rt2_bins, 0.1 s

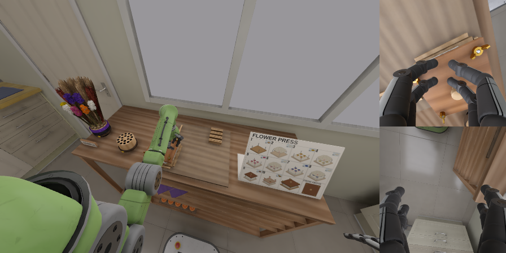R 237 -553 153, 0 0 -100, 98 22 0, 126, tips 18 -74 147, 18 74 147, -18 74 147, -18 -74 147. L 553 244 118, -1 0 -100, -89 46 1, 17, tips 18 16 146, 18 -16 147, -18 -16 146, -18 16 147. Base. Camera 112 20 752, 69 18 -70, 25 -97 0

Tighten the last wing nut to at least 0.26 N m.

0 128 128 128 128 128 128 0 128 128 128 128 128 128 128 128 128 128 128 128 138 128 130 128 128 157 222 128 128 128 128 128 128 128 128 128 128 128 128 128 128 128
